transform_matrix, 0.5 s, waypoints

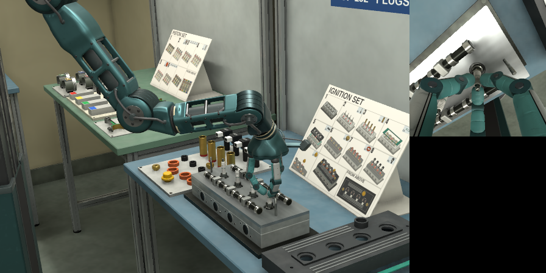R 545 -125 114, -1 -1 -100, -78 -63 1, 9, tips 0 -13 151, 11 6 152, -11 6 151. Base. Camera 180 -1392 715, 16 93 -33, 98 -18 -6
matrix: 0.627 -0.779 -0.005 0.545 -0.779 -0.627 -0.009 -0.125 0.004 0.010 -1.000 0.114; gripper: 0.009; thumb: 0.000 -0.013 0.151; index: 0.011 0.006 0.152; middle: -0.011 0.006 0.151
base: 0.000 0.000 0.000

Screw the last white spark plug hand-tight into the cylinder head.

matrix: 0.984 0.179 0.001 0.545 0.179 -0.984 -0.008 -0.125 -0.001 0.008 -1.000 0.114; gripper: 0.006; thumb: 0.000 -0.013 0.150; index: 0.008 0.004 0.151
